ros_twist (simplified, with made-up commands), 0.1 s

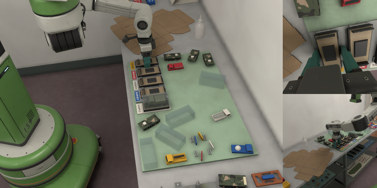R 496 349 28, 0 0 -100, 35 -93 0, 56. Base. Camera 802 -723 935, -22 67 -71, 97 23 -8

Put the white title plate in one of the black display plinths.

twist: {linear: {x: 0.000, y: 0.001, z: 0.028}, angular: {x: 0.00, y: 0.00, z: 0.00}}
gripper: {position: 0.062}
cmd_vel: {linear: {x: 0.000, y: 0.000}, angular: {z: 0.00}}
